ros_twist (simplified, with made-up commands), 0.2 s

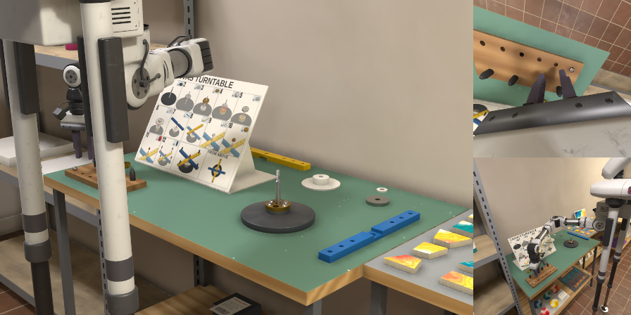R 438 496 72, 0 0 -100, -50 86 0, 28. Base. Camera -483 -1117 603, 65 70 -29, 73 -68 -2

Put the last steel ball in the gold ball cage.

twist: {linear: {x: -0.050, y: 0.134, z: -0.002}, angular: {x: 0.00, y: 0.01, z: 0.03}}
gripper: {position: 0.028}
cmd_vel: {linear: {x: 0.000, y: 0.000}, angular: {z: 0.00}}
